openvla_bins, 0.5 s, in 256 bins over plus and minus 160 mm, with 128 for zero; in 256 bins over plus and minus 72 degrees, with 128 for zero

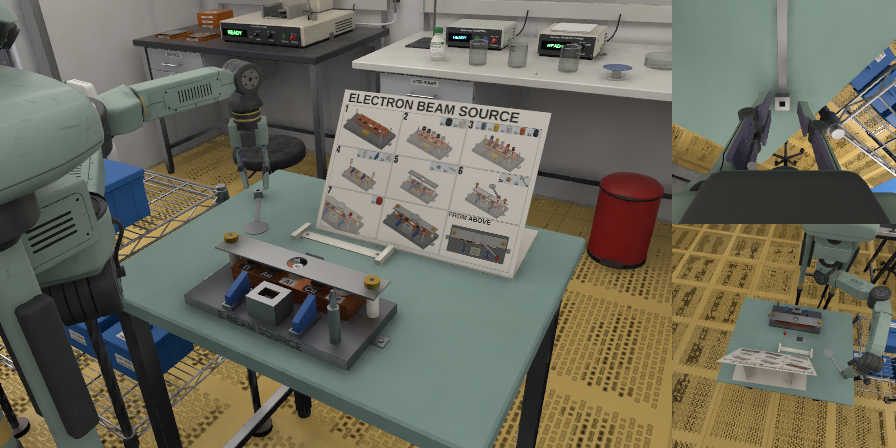R -192 -106 1336, 5 87 49, -99 9 -5, 35. Base. Camera 595, -5 -87 -49

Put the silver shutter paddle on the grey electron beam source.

131 143 137 128 128 128 27 128 128 128
